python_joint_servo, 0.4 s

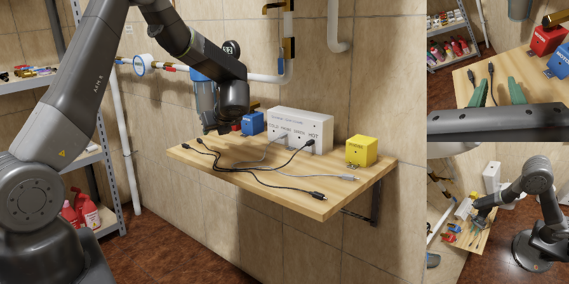R joints -15 48 77 66 54 71, 592 288 66, 10 80 -60, 99 -12 0, 36. Torso joints 345. Base. Camera 102 -662 445, 43 83 -37, 87 -49 -8
arm.servo_j([-0.263, 0.829, 1.336, 1.158, 0.946, 1.244])
arm.gripper.move(0.036)
torso.move(0.345)
base.move(0.000, 0.000, 0.000)

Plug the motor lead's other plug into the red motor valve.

arm.servo_j([-0.294, 0.847, 1.308, 1.137, 1.014, 1.209])
